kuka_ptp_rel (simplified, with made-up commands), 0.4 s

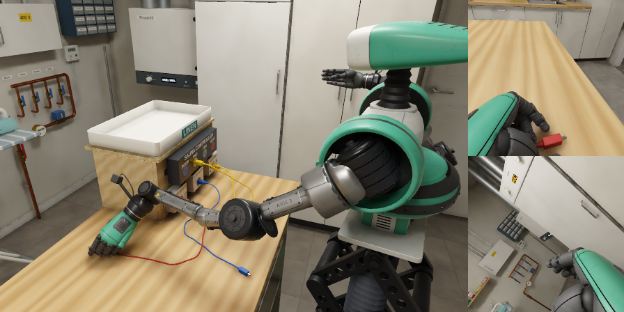R joints -38 29 83 132 -85 46 -110, 311 -506 1282, 85 53 -2, 53 -85 -2, 96, tips 15 -12 123, 21 106 124, 4 106 125, -13 107 122, -28 104 102. L joints 51 17 -30 45 -18 -76 137, 675 407 894, 60 18 -78, 30 -96 0, 19, tips 15 -23 124, 15 -71 125, 6 -44 74, -10 -40 66, -21 -39 59. Torso joints 328. Base. Camera -41 844 1540, 46 -78 -43, -86 -51 1

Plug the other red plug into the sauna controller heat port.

R: PTP_REL {A1 0.02, A2 -0.08, A3 0.07, A4 0.00, A5 0.12, A6 0.06, A7 -0.11}
L: PTP_REL {A1 -0.31, A2 0.30, A3 0.14, A4 1.22, A5 0.12, A6 -0.73, A7 -0.34}
L: GRIP(10.7)
L: SET_thumb({thumb_x -0.1, thumb_y -5.0, thumb_z 0.0})
L: SET_index({index_x 0.2, index_y 6.0, index_z 0.1})
